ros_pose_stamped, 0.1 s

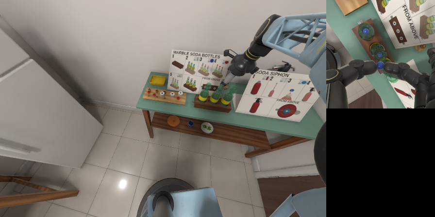R 362 717 250, -2 25 -97, 76 63 15, 11, tips 0 -19 158, 30 100 174, 0 15 160, -30 100 174. Base. Head 83 55. Camera -52 275 675, 7 56 -82, 99 -12 0
pose: {position: {x: 0.3623, y: 0.7168, z: 0.2501}, orientation: {x: -0.416, y: -0.901, z: -0.110, w: 0.063}}
gripper: {position: 0.0108}
thumb: {thumb_x: 0.0000, thumb_y: -0.0187, thumb_z: 0.1577}
index: {index_x: 0.0303, index_y: 0.1003, index_z: 0.1740}
middle: {middle_x: 0.0000, middle_y: 0.0154, middle_z: 0.1596}
ring: {ring_x: -0.0303, ring_y: 0.1001, ring_z: 0.1741}
base: {forward: 0.0000, left: 0.0000, turn_left: 0.000}
head: {pan: 1.455, tilt: 0.968}

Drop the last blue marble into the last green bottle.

pose: {position: {x: 0.3819, y: 0.7053, z: 0.2430}, orientation: {x: -0.552, y: -0.817, z: -0.146, w: 0.081}}
gripper: {position: 0.0000}
thumb: {thumb_x: 0.0000, thumb_y: -0.0161, thumb_z: 0.1568}
middle: {middle_x: 0.0000, middle_y: 0.0118, middle_z: 0.1575}
ring: {ring_x: -0.0303, ring_y: 0.1006, ring_z: 0.1735}
head: {pan: 1.452, tilt: 0.968}
